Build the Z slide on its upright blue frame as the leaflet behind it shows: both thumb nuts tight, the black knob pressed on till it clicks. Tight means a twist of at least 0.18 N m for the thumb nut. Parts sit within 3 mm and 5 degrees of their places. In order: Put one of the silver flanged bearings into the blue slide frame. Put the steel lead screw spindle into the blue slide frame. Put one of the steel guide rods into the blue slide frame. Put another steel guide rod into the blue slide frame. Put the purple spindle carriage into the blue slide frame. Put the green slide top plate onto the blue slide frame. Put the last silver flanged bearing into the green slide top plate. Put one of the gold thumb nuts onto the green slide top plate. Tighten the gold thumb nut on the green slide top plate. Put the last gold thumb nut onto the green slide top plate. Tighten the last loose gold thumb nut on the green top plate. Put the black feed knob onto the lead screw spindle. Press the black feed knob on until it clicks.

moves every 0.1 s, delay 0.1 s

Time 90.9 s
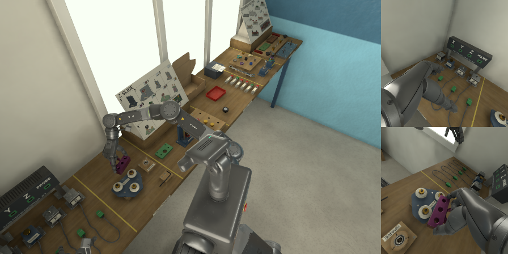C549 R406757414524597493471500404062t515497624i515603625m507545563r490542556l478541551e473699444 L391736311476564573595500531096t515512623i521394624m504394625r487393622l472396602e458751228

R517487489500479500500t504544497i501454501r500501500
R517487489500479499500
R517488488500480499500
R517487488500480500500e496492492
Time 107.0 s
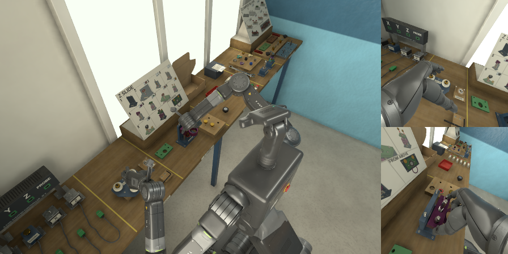C549 R491759476474595519560500580062t516496624i515602625m507545563r490543556l478541551e553683474 L436736390504564576600500495096t515512623i521394624m504394625r487393622l472396602e469751288

R502505500
R502505500
R502504500
R501503500
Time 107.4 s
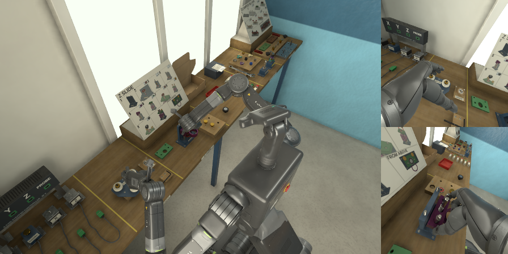C549 R491762476474595519560500580062t516496624i515602625m507545563r490543556l478541551e552684474 L436736390504564576600500495096t515512623i521394624m504394625r487393622l472396602e469751288

R501503500
hold
hold
hold
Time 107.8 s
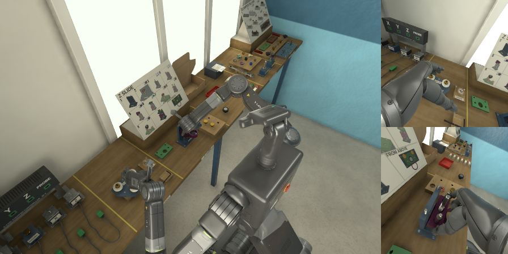C549 R490763476474595519560500580062t516496624i515602625m507545563r490543556l478541551e552685474 L436736390504564576600500495096t515512623i521394624m504394625r487393622l472396602e469751288

R502499499t501533500i502465503
Rt500511502i500488503
Rt500499500i500501500
hold
Rt500499500i500501499
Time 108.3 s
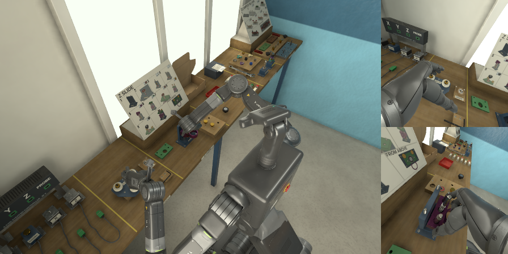C549 R491763476474595519560500580066t515493624i515604624m507545563r490543556l478541551e552685474 L436736390504564577600500495096t515512623i521394624m504394625r487393622l472396602e469751288

Rt500499500i500501499
Rt500495499i500503499m500500502r500499501l500499501
Rt500495499m500499506r500500503l500499504
Rm500498507r500499504l500499503
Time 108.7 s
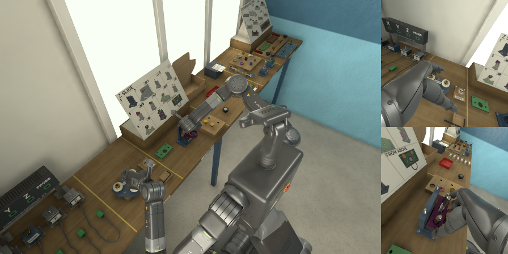C549 R491763476474595519560500580071t515489623i515606624m507544565r490542557l478541553e552685474 L436736390504564577600500495096t515512623i521394624m504394625r487393622l472396602e469751288

Rt500499500i500501500m500499507r500499503l501499506
Ri500499500m500500505r500497504
Rr500498504
Rm500501502r500498503l500500502
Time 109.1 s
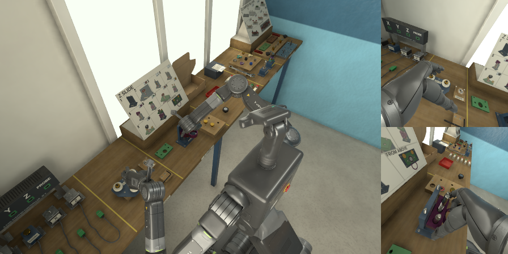C549 R491763476474595519560500580072t515487623i515606623m507543573r490540562l479539558e552685474 L436736390504564577600500495096t515512623i521394624m504394625r487393622l472396602e469751288

Rr500500502
Rr500500502
hold
Rr500501501
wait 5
R503498499
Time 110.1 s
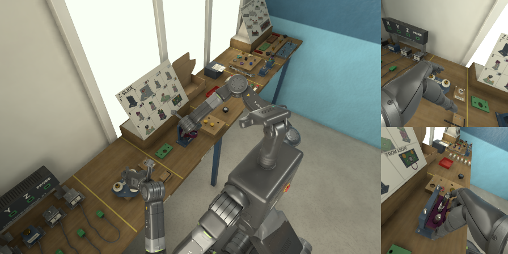C549 R491763476474595519560500580072t515488623i515606623m507544574r490540566l479540559e552685474 L436736390504564577600500495096t515512623i521394624m504394625r487393622l472396602e469751288

R510495493
R520489486
R529478479
R532469475500499500500t500503501i500490502
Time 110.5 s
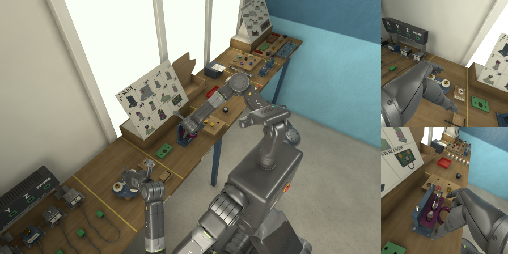C549 R497759471474595519560500580072t515488623i515606623m507544574r490540566l479540559e556681475 L436736390504564577600500495096t515512623i521394624m504394625r487393622l472396602e469751288

R519467476500496500500t500508501i500488502
R503471481500493500500t500511501
R493480487500487499500t500511500i500494500
R490490492500482499500t500509502i500489501m500500499l500500499
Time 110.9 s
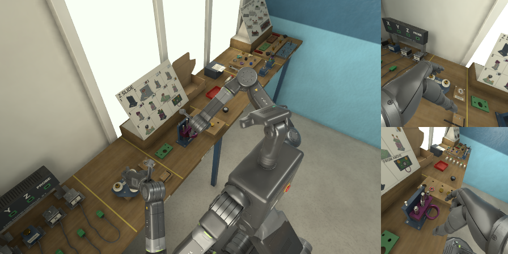C549 R501748463472595517551500586055t515499624i515593625m507544574r490540566l479540559e560674473 L436736390504564577600500495096t515512623i521394624m504394625r487393622l472396602e469751288

R489495495500480500500t500501500i500498500m499500500l500499500
R489495496500480500500t500501500
R488494495500479500500e507495501
R486494494500479500500m500500501
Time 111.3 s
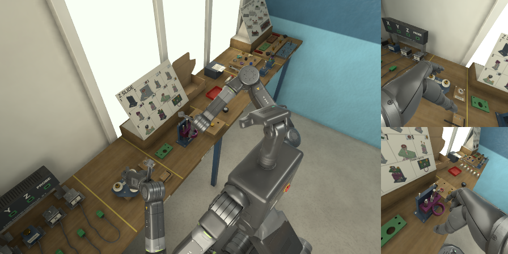C549 R496747461469595510529500596050t515502625i515590625m506544574r490540566l478539559e561673474 L436736390504564577600500495096t515512623i521394624m504394625r487393622l472396602e469751288

R484495493500479500500
R483495494500479500500
R483497495500480500500
R483497495500480500500
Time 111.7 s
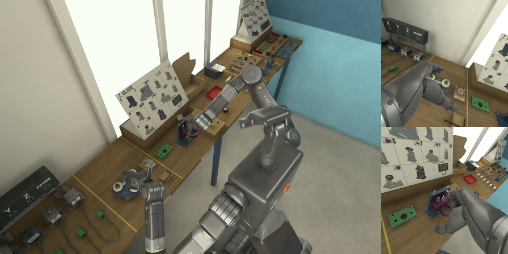C549 R488745457469595499496500600050t515502625i515591625m506544575r490540566l478539559e564672475 L436736390504564577600500495096t515512623i521394624m504394625r487393622l472396602e469751288

R484499495500480500500
R484500496500479501500
R484502497499479501500
R483503498499479500500
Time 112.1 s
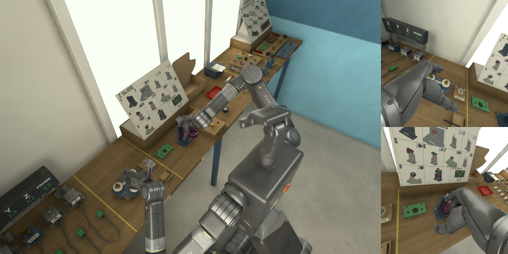C549 R482745455470595490468500595050t515502625i515591625m506544575r490540566l478539559e566675478 L436736390504564577600500495096t515512623i521394624m504394625r487393622l472396602e469751288

R478508498500480500500
R472514499500480500500
R468523501500480500500e486521503
R467530505500479501500e486523503
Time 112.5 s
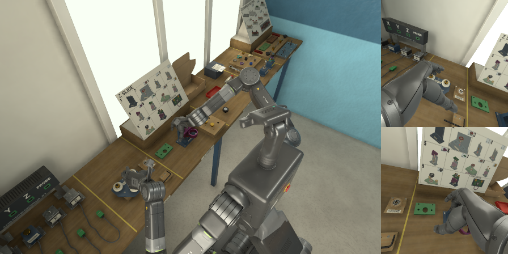C549 R473749454474595483446500584050t515502625i515591625m506544575r490540566l478539559e564680480 L436736390504564577600500495096t515512623i521394624m504394625r487393622l472396602e469751288

R468535507500479501500e484529503
R471536508500480501500e483532502
R475537506500484500500e485529500
R481536503500489500500
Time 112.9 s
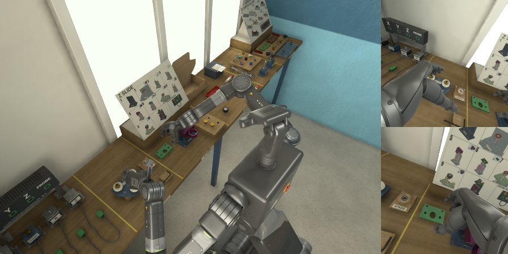C549 R459765456481595476423500564050t515502625i515591625m506544575r490540566l478539559e557693481 L436736390504564576600500495096t515512623i521394624m504394625r487393622l472396602e469751288

R488532500500494501500
R495526498500498501500
R500515499
R501505499
